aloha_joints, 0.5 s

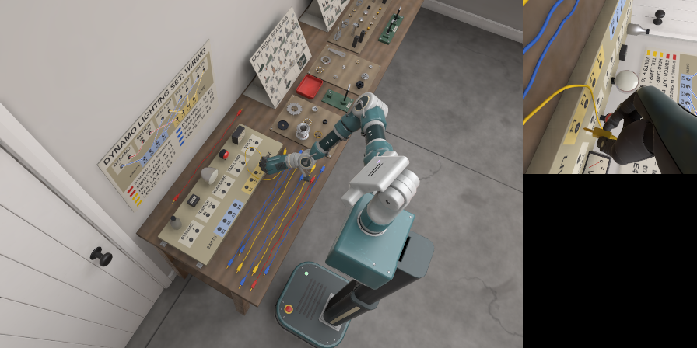R joints 66 66 -122 102 -61 -34 74, 518 -275 52, 78 -29 -55, 36 93 2, 1, tips 16 35 124, 16 58 125, 7 45 65, -10 43 58, -22 41 53. Torso joints 880. Base. Camera 161 444 1482, 21 -41 -89, -87 -49 2
[1.156, 1.150, -2.135, 1.783, -1.069, -0.589, 1.287, 0.02, 0.016, 0.035, 0.124, 0.016, 0.058, 0.125, 0.007, 0.045, 0.065, -0.010, 0.043, 0.058, -0.022, 0.041, 0.053, 0.880, 0.000, 0.000, 0.000]

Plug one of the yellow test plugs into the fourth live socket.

[1.123, 1.129, -2.129, 1.750, -1.096, -0.606, 1.316, 0.00, 0.016, 0.041, 0.123, 0.017, 0.052, 0.124, 0.007, 0.045, 0.065, -0.010, 0.043, 0.058, -0.021, 0.041, 0.053, 0.880, 0.000, 0.000, 0.000]
